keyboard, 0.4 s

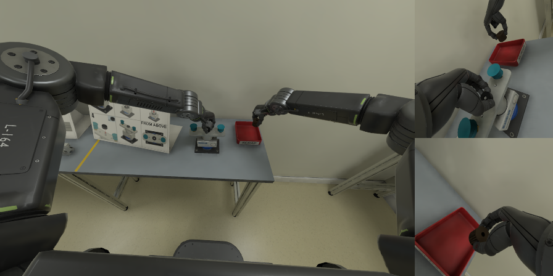R 239 451 502, 0 100 0, -10 0 99, 27, tips 12 18 104, 20 58 106, 5 58 105, -9 36 47, -18 35 43. L 1 429 426, 0 100 -1, -55 -1 -83, 17, tips 17 -24 103, 22 -51 105, 5 -55 105, -9 -35 47, -18 -35 43. Base. Head 3 49. Camera 552, 0 75 66, 100 0 0

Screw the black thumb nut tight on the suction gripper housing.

R> x15 thumb -1 0 0 L> x15 thumb -3 1 0
